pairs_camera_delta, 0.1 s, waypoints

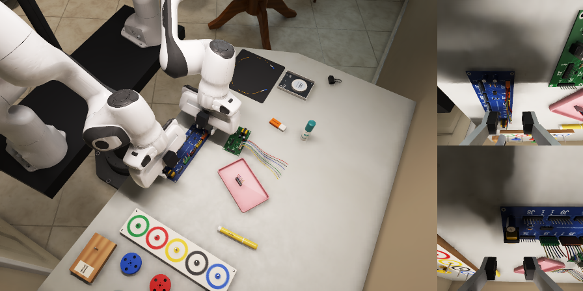R -150 68 873, 26 64 73, 51 -73 45, 34. L -42 -58 943, -18 70 69, 87 45 -22, 31. Camera 859, 4 -49 -87

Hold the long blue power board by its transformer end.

R: position x=+0 y=+0 z=+1 rotation rx=-0.9 ry=-0.3 rz=-1.2 | L: position x=-2 y=+0 z=+1 rotation rx=+0.0 ry=-0.3 rz=+0.2
